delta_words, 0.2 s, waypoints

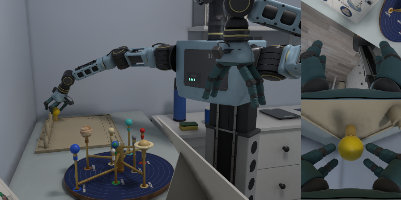R -532 381 1533, -50 84 22, -41 0 -91, 54, tips 19 -35 118, 19 35 118, -19 35 118, -19 -35 118. L 203 141 699, 0 100 0, -70 0 71, 112, tips 19 66 131, 19 -66 131, -19 -66 131, -19 66 131. Base. Camera 448, 0 21 98, 100 0 0

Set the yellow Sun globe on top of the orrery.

R down 17 open 1t500500501i500500501m500500501r500500500 L right 0 B500500500
